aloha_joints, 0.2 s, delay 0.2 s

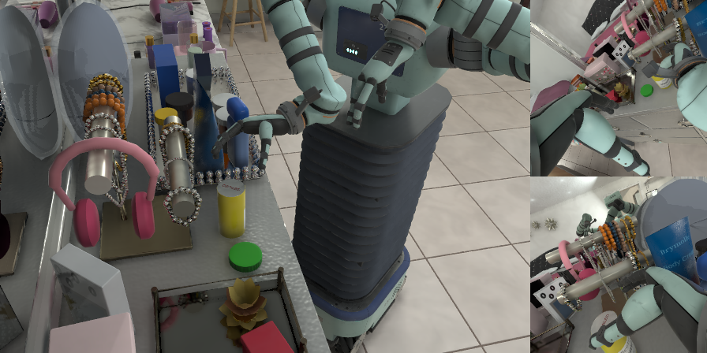R joints 128 13 -121 89 -152 99 0, 601 27 144, 89 27 -37, 29 -96 0, 79, tips 13 -6 104, 18 85 105, 3 85 106. L joints 95 75 -52 125 118 -113 108, 449 184 241, 0 0 -100, -100 0 0, 81, tips 13 10 103, 18 -89 104, 3 -89 105. Torso joints 240. Camera 1097 476 648, -61 -48 -63, -64 77 3
[1.665, 1.314, -0.903, 2.177, 2.067, -1.981, 1.890, 1.00, 0.013, 0.010, 0.103, 0.018, -0.089, 0.104, 0.003, -0.089, 0.105, 2.239, 0.219, -2.115, 1.549, -2.653, 1.735, 0.005, 0.98, 0.013, -0.006, 0.104, 0.018, 0.085, 0.105, 0.003, 0.085, 0.106, 0.240]

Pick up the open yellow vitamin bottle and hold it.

[1.665, 1.314, -0.904, 2.178, 2.066, -1.980, 1.890, 1.00, 0.013, 0.010, 0.103, 0.018, -0.089, 0.104, 0.003, -0.089, 0.105, 2.078, 0.106, -2.176, 1.355, -2.696, 1.674, 0.047, 0.87, 0.013, -0.004, 0.104, 0.018, 0.082, 0.105, 0.003, 0.083, 0.106, 0.240]
